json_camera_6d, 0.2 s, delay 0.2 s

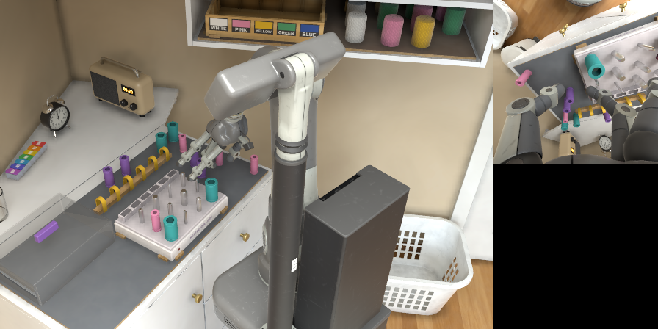R -73 -15 1643, -18 68 72, -81 31 -50, 39, tips 0 -33 176, 30 123 158, 0 29 178, -30 124 158. Base. Camera 1986, 1 -78 -62
{"arm": {"position": [-0.073, -0.015, 1.643], "rotation": [0.559, 0.668, -0.491, -0.810, 0.312, -0.497], "gripper": 0.039, "thumb": [0.000, -0.033, 0.176], "index": [0.030, 0.123, 0.158], "middle": [0.000, 0.029, 0.178], "ring": [-0.030, 0.124, 0.158]}, "base": [0.000, 0.000, 0.000]}

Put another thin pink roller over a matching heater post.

{"arm": {"position": [-0.010, -0.048, 1.728], "rotation": [0.481, 0.694, -0.535, -0.861, 0.259, -0.439], "gripper": 0.032, "thumb": [0.000, -0.029, 0.175], "index": [0.030, 0.123, 0.158], "middle": [0.000, 0.025, 0.178], "ring": [-0.030, 0.123, 0.157]}, "base": [0.000, 0.000, 0.000]}
